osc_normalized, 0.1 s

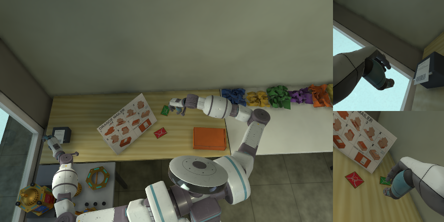R 676 -144 1003, -2 1 -100, 86 51 -1, 24, tips 22 36 153, 30 81 155, 6 80 155. L 768 786 991, 53 59 -61, -74 -2 -67, 38, tips 21 -29 153, 30 -87 155, 6 -87 154. Base. Camera -100 201 2578, 45 -16 -88, -36 -93 -1

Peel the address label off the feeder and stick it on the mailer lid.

[0.000, 0.000, 0.000, 0.000, 0.000, 0.000, 0.59, 0.000, 0.000, 0.000, 0.000, 0.000, 0.000, 0.000, 0.000, 0.000, 0.008, -0.017, -0.046, 0.013, 0.004, -0.007, 0.35, 0.000, 0.000, 0.000, 0.000, -0.006, 0.000, 0.000, -0.007, -0.003, 0.000, 0.000, 0.000]
